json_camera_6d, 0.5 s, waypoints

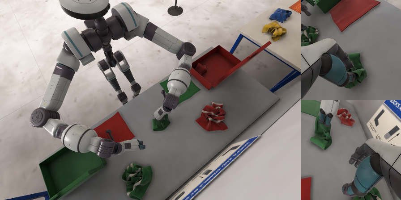R -110 317 972, 7 42 91, 99 -12 -2, 64, tips 21 16 153, 30 100 154, 6 101 154. L 97 119 1112, 31 25 92, 77 -63 -9, 0, tips 22 -48 153, 29 -68 155, 5 -63 154. Base. Camera 1988, -7 -42 -90
{"right": {"position": [-0.110, 0.317, 0.972], "rotation": [-0.100, -0.900, 0.424, 0.993, -0.120, -0.021], "gripper": 0.064, "thumb": [0.021, 0.016, 0.153], "index": [0.030, 0.100, 0.154], "middle": [0.006, 0.101, 0.154]}, "left": {"position": [0.097, 0.119, 1.112], "rotation": [-0.555, -0.736, 0.387, 0.771, -0.630, -0.093], "gripper": 0.000, "thumb": [0.022, -0.048, 0.153], "index": [0.029, -0.068, 0.155], "middle": [0.005, -0.063, 0.154]}, "base": [0.000, 0.000, 0.000]}

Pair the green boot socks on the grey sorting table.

{"right": {"position": [-0.110, 0.317, 0.972], "rotation": [-0.100, -0.900, 0.424, 0.993, -0.120, -0.021], "gripper": 0.065, "thumb": [0.021, 0.015, 0.153], "index": [0.030, 0.100, 0.154], "middle": [0.006, 0.101, 0.154]}, "left": {"position": [0.058, 0.146, 1.102], "rotation": [-0.487, -0.773, 0.407, 0.771, -0.599, -0.214], "gripper": 0.000, "thumb": [0.025, -0.079, 0.139], "index": [0.029, -0.048, 0.146], "middle": [0.007, -0.054, 0.149]}, "base": [0.000, 0.000, 0.000]}
